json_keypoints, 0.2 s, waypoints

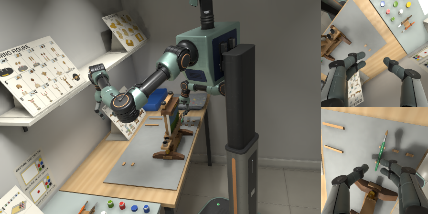R 467 -206 106, 29 9 -95, -72 -64 -29, 26, tips 0 -22 145, 12 21 147, -12 21 147. L 409 435 416, 0 0 -100, 35 94 1, 41, tips 0 29 145, 12 -29 147, -12 -28 146. Base. Camera -661 1116 992, 64 -64 -42, -74 -65 -15
{"right": {"points": [431.7, -217.2, 220.1, 483.7, -191.0, 112.6, 450.4, -220.6, 99.4], "thumb": [0.0, -22.4, 145.3], "index": [11.5, 21.1, 146.9], "middle": [-11.5, 21.0, 146.5]}, "left": {"points": [408.9, 434.3, 536.4, 419.7, 463.2, 416.5, 398.7, 406.4, 416.2], "thumb": [0.0, 29.3, 145.5], "index": [11.5, -28.7, 147.0], "middle": [-11.5, -28.1, 146.2]}, "base": [0.0, 0.0, 0.000]}

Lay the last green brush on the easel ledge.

{"right": {"points": [450.5, -214.6, 218.4, 490.9, -196.5, 104.6, 454.1, -221.7, 96.6], "thumb": [0.0, -22.4, 145.6], "index": [11.5, 20.4, 146.9], "middle": [-11.5, 20.5, 146.5]}, "left": {"points": [409.1, 434.4, 536.4, 419.6, 463.5, 416.5, 398.5, 406.0, 416.4], "thumb": [0.0, 29.4, 145.4], "index": [11.5, -29.0, 146.7], "middle": [-11.5, -28.2, 146.1]}, "base": [-0.1, -0.3, -0.001]}
